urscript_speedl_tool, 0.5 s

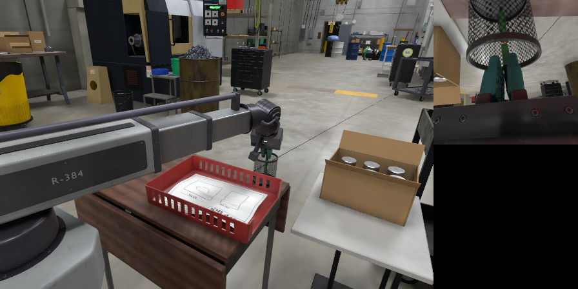R 179 372 839, 17 88 44, -93 0 36, 8. Base. Camera 1184, 1 38 92, 100 -2 0

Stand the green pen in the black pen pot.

speedl(in_tool([0.000, 0.000, 0.000, 0.00, 0.00, 0.00]), a=5)
rq_move(189)
set_base([0.000, 0.000, 0.000])
